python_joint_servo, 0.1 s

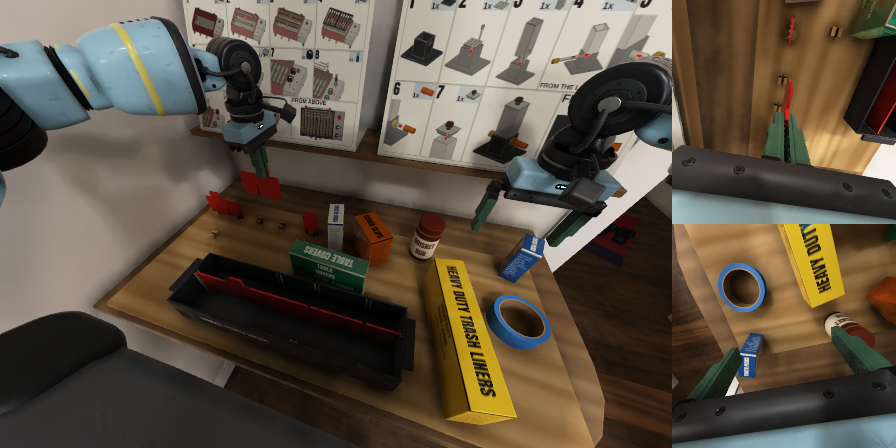R joints 137 35 -100 89 -74 91 -127, 550 -190 199, 0 0 -100, 0 100 0, 110. L joints 144 43 -114 78 -71 88 -62, 590 328 200, 1 0 -100, -100 5 -1, 3. Torso joints 391. Base. Camera 199 25 478, 68 22 -70, 30 -95 0
right.servo_j([2.394, 0.610, -1.745, 1.556, -1.299, 1.592, -2.216])
right.gripper.move(0.110)
left.servo_j([2.509, 0.754, -1.982, 1.355, -1.242, 1.542, -1.087])
left.gripper.move(0.003)
torso.move(0.391)
base.move(0.000, 0.000, 0.000)

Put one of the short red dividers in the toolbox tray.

right.servo_j([2.394, 0.611, -1.745, 1.558, -1.299, 1.592, -2.215])
left.servo_j([2.555, 0.786, -1.944, 1.513, -1.233, 1.584, -1.156])
left.gripper.move(0.000)
